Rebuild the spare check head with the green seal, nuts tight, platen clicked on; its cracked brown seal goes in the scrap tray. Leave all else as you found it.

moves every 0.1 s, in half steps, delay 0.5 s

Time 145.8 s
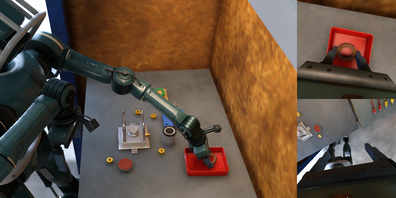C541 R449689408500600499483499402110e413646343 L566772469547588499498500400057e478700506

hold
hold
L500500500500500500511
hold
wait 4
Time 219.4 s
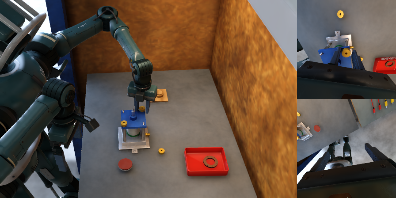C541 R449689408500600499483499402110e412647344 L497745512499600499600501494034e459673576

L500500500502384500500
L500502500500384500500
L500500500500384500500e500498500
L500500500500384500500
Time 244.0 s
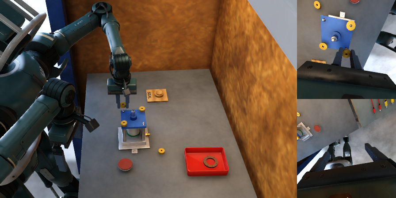C541 R449689408500600499483499402110e412647344 L477738510500600499400500496023e453671581

L500510500
L500510500
L500510500
hold
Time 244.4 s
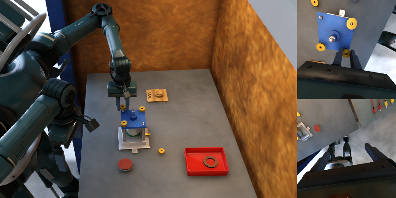C541 R449689408500600499483499402110e412647344 L477742510499600499400499496023e454673581

hold
L498504500500546500500
L498504500500592500500
L500504500500612500500
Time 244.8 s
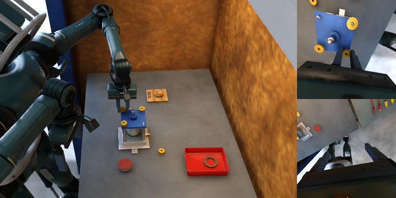C541 R449689408500600499483499402110e412647344 L477744510500600499400500496023e454674581

L500504500500614500500e503496495
L502504500500614500500
L502504500500614500500
L502504500500614500500
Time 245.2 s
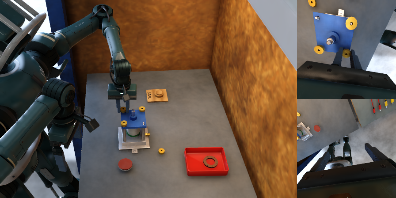C541 R449689408500600499483499402110e412647344 L477744510500600499402500519023e454674581

L503504497500614500500e503496497
L503504497500614500500
L503502497500614500500
L503502495498614500500
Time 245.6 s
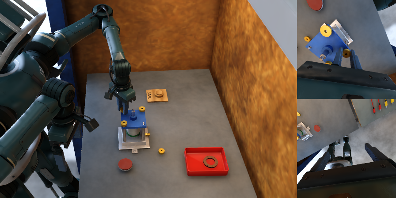C541 R449689408500600499483499402110e412647344 L477744511500600500447500585023e454674581

L503502495498614500500e503496495
L503502493498614500500
L503502493498614500500
L502502491498614500500
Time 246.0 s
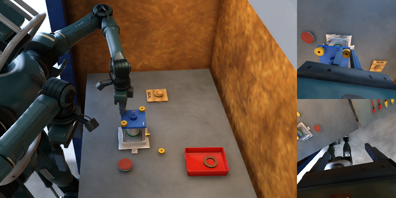C541 R449689408500600499483499402110e413647344 L477744511500600500527500596023e454674581

L500502492498614500500e505496495
L500502492499614502500e505494495
L498502492499614502500e503496497
L498502492499614502500e503500497
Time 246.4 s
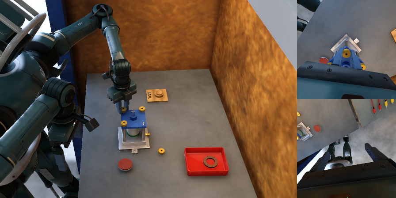C541 R449689408500600499483499402110e413647344 L477744512500600500594500535023e453673581

L498502492499614502500e505498495
L496502493499614502500e503500497
L496502493499614502500e503500497
L494502493499616502500e503500497
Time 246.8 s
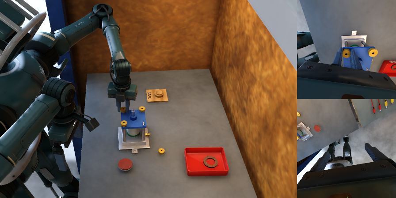C541 R449689408500600499483499402110e412647344 L477744512500600500593500464023e454673581

L495502495500616502500e503500497
L495502495500614502500
L495502497500614502500
L495502497500614502500e502496500
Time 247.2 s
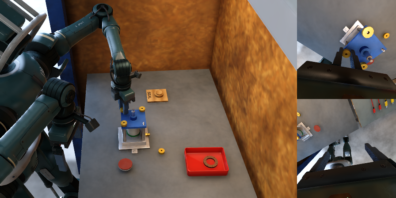C541 R449689408500600499483499402110e412647344 L478744511500600500536500407023e454673581

L495502497500606502500
L496502499500568502500
L496502499500526502500
hold
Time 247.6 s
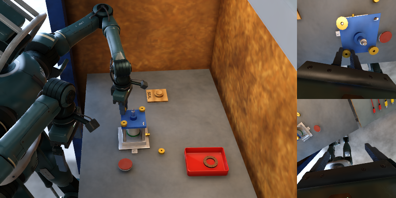C541 R449689408500600499483499402110e412647344 L478744511500600499446500416023e454673581

hold
L498504500500500502511
L498504500500494502500
L500502500500454502500
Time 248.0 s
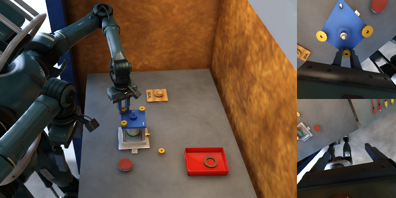C541 R449689408500600499483499402110e412647344 L477745511500600499412500452023e454673581

L500500500500410500500
L500500500502388500500e502496500
L500500500502384500500
L502500500500384500500
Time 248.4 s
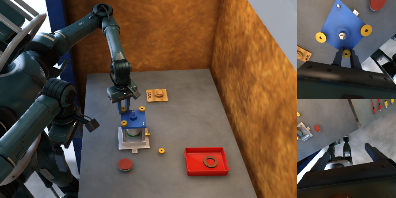C541 R449689408500600499483499402110e412647344 L477745511500600499412499452032e454673581

L500500500500384500500e499500502
L500500502500384500500
L500500500500386500500
L500500500500386500500e499498502
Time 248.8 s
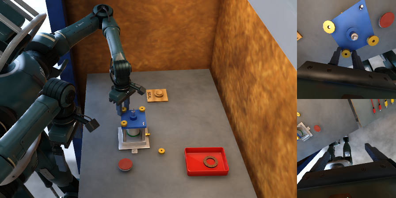C541 R449689408500600499483499402110e412647343 L477745511500600500469500405034e454673580

L500500500500384500500
L500500500500384500500
L500500500500384500500
L500500500502384500500e501498498
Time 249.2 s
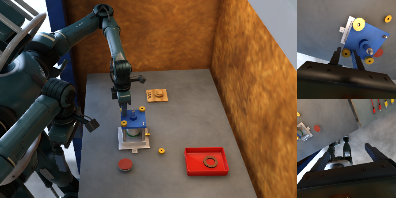C541 R449689408500600499483499402110e412647343 L477745511499600500552500414034e454673581

L500500500502384500500
L500500500500384500500
L500500500500384500500e500498500
L500500500500384500500
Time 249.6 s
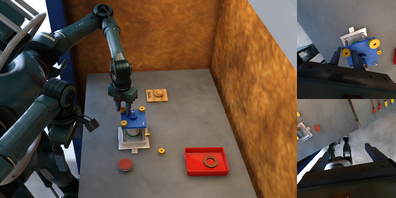C541 R449689408500600499483499402110e413647343 L477745511499600499599501483034e454674581

L500500500502386500500
L500500500502386500500e500500502
L500500500500384500500
L500500500500384500500
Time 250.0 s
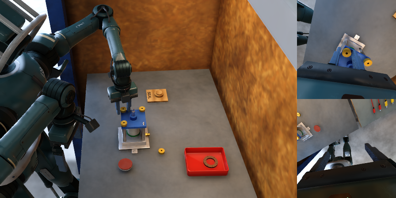C541 R449689408500600499483499402110e412647344 L477745511499600499577501564034e454674581

L500502500500392500500e499498502
L500500500502432500500
hold
L500500500500496500500
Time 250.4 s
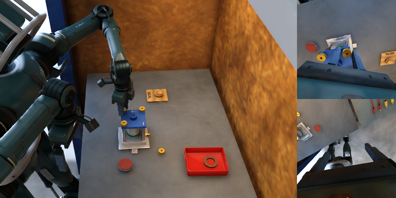C541 R449689408500600499483499402110e413647343 L477745511499600500514500599034e454674581

hold
L500500500500500500466
hold
hold
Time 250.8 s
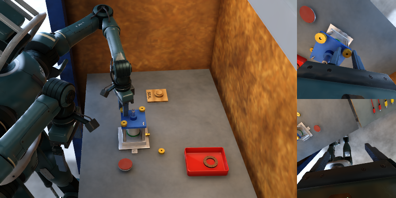C541 R449689408500600499483499402110e413647343 L477745511499600500453500588034e454674581

hold
L501500498500508498500
L501500498498548500500
L501500498498592500500
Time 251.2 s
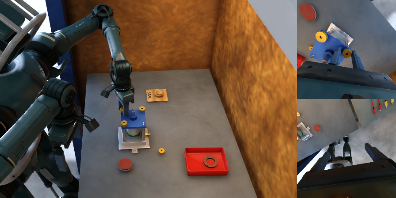C541 R449689408500600499483499402110e413647343 L477745511499600500452500588025e454674581

L501500498498612500500
L501500498498616500500e499496502
L501500498498618500500
L501500498498618500500
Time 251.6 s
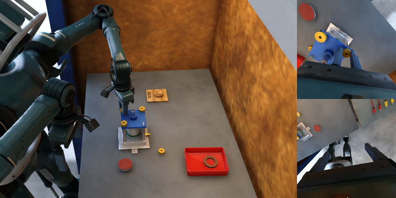C541 R449689408500600499483499402110e413647343 L477745511499600500465500594023e454674581

L501500498498618500500e499496502
L501500496498616500500
L501500496499616502500
L501500496499618502500
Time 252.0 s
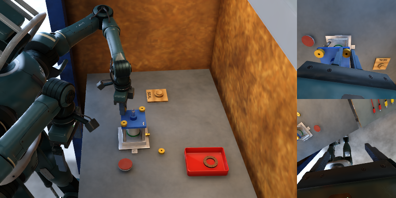C541 R449689408500600499483499402110e412647343 L477745511499600500536500593023e454674581

L501500496499618502500e501496498
L501500496499616502500
L501500496499616502500
L501500496499618502500
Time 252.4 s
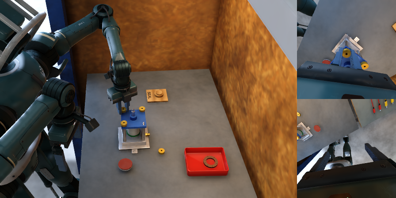C541 R449689408500600499483499401110e413646343 L477745511500600500594500533023e454674581

L501500496499618502500e502494500
L499498496499616502500
L499498496498616500500
L501498496500618500500
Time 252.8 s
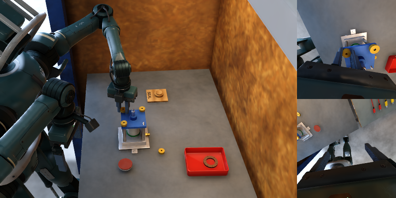C541 R449689408500600499483499402110e412647344 L477745511500600500587500451023e454673581

L501498496500618502500e503496497
L501498498499616502500
L500498498498616500500e498494500
L500498498498610500500
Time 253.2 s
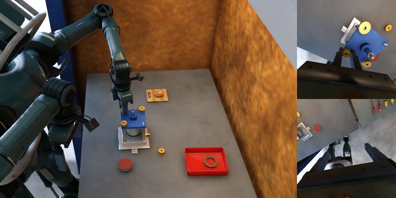C541 R449689408500600499483499402110e413646343 L477745511500600500509500400023e454673581

L501498498500570500500
L501498498500526500500
hold
hold
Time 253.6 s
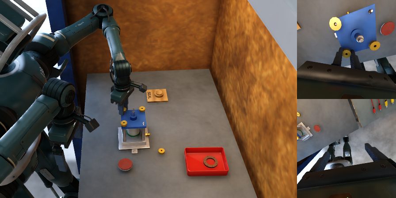C541 R449689408500600499483499402110e412647344 L477745511499600500439499421023e454673581

L501498498500498500511
hold
hold
hold
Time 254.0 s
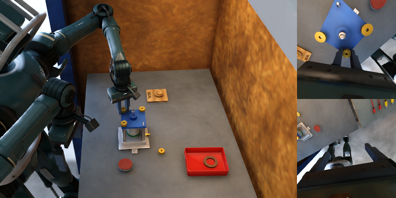C541 R449689408500600499483499402110e413647343 L477745511500600500411500453023e454673581

L498500500500492500500
L498500500500452500500
L500500500500410500500
L500500500500390500500e499500502
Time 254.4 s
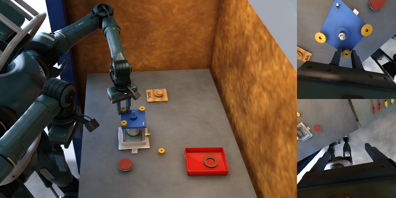C541 R449689407500600499483499402110e412647343 L477745511500600500412500453034e454672580

L500500500500386500500
L500500500500384500500
L500500500500384500500e499498502
L500500500500384500500
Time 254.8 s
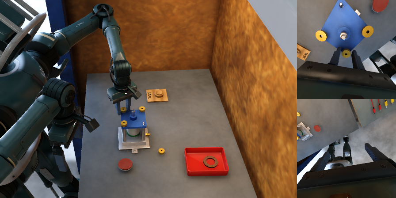C541 R449689408500600499483499402110e412647343 L477745511500600500425500433034e454673581

L500500500500384500500
L500500500500384500500e500500498
L500500500500384500500
L500500500502386500500
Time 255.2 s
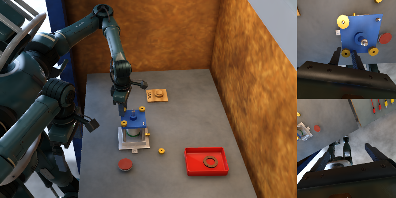C541 R449689408500600499483499402110e412647343 L477745511499600500501500400034e454673581

L500500500500384500500e501498498
L500500500500384500500
L500500500500384500500
L500502500500384500500
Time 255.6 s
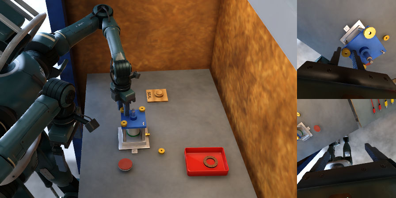C541 R449689408500600499483499402110e412647344 L477745511499600499583500444034e454673581

L500500500502384500500e500498502
L500500500502384500500
L500500500500386500500
L500500500500386500500e499500502
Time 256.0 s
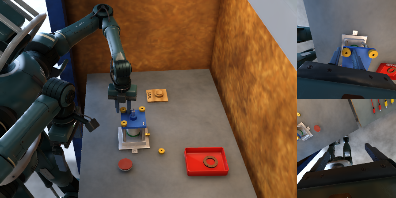C541 R449689408500600499483499402110e412647344 L477745511499600499597501526034e454673581

L500500500500384500500
L500500500502384500500
L500500500502392500500e501498498
L500500500500432500500
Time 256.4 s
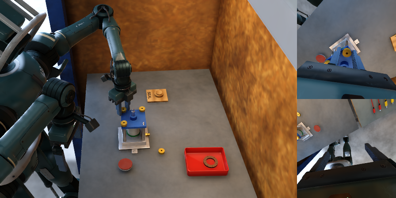C541 R449689408500600499483499402110e412647343 L477745510499600500553501585034e454674581

hold
L500500500500496500500
L500500500
hold
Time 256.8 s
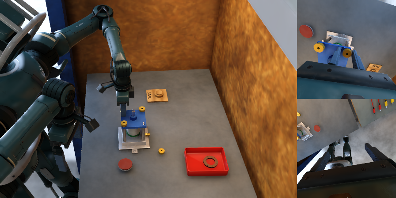C541 R449689408500600499483499402110e412647343 L477745511499600500472500596034e454674581

L500500500500500500466
hold
hold
hold
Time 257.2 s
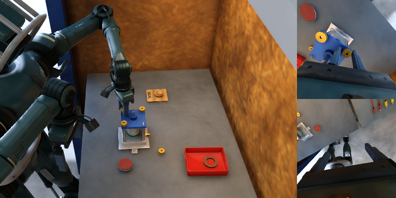C541 R449689408500600499483499402110e412647344 L477745511499600500453500588034e454674581

L501500498500508500500
L501500498500548500500
L501500498498592500500
L501500498498612500500e500496500
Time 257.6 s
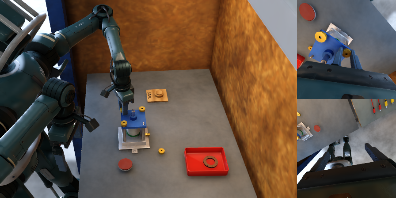C541 R449689408500600499483499402110e412647344 L477745511499600500452500588023e454674581

L501500498498616500500
L501500498498618500500
L501500498498618500500
L501500496498618500500e501496498
